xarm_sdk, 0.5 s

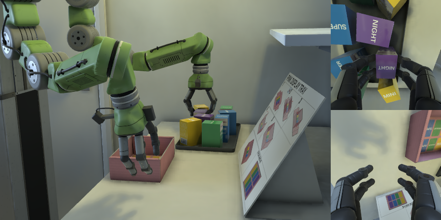R 490 -384 107, 15 27 -95, -2 96 27, 56, tips 19 -36 146, 18 36 147, -18 37 147, -18 -36 146. L 528 223 88, 0 0 -100, -100 0 0, 42, tips 18 30 146, 18 -28 146, -18 -28 146, -18 29 146. Base. Camera 745 -1184 405, -24 95 -21, 97 24 -2
right.set_servo_cartesian([490.1, -383.8, 106.6, 163.9, 8.6, 178.8])
right.set_gripper_position(379)
right.move_thumb(18.6, -35.9, 146.4)
right.move_index(18.4, 36.3, 146.8)
right.move_middle(-18.4, 36.6, 146.9)
right.move_ring(-18.4, -35.7, 146.5)
left.set_servo_cartesian([528.0, 223.4, 88.2, 180.0, 0.0, -90.1])
left.set_gripper_position(280)
left.move_thumb(18.2, 29.7, 146.3)
left.move_index(18.4, -27.9, 146.3)
left.move_middle(-18.4, -28.2, 146.5)
left.move_ring(-18.4, 29.2, 146.1)
base.move(0.0, 0.0, 0.0)

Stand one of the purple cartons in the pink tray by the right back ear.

right.set_servo_cartesian([490.1, -384.0, 106.6, 164.0, 8.5, 178.8])
right.set_gripper_position(378)
right.move_thumb(18.6, -36.5, 146.6)
right.move_index(18.4, 36.4, 146.7)
right.move_middle(-18.4, 36.9, 147.0)
right.move_ring(-18.4, -36.0, 146.5)
left.set_servo_cartesian([530.5, 223.8, 148.2, 180.0, 0.1, -99.2])
left.set_gripper_position(179)
left.move_thumb(18.2, 24.2, 145.2)
left.move_index(18.4, -19.6, 144.7)
left.move_middle(-18.4, -19.2, 144.8)
left.move_ring(-18.4, 20.1, 144.4)
base.move(-0.1, 0.0, 0.0)
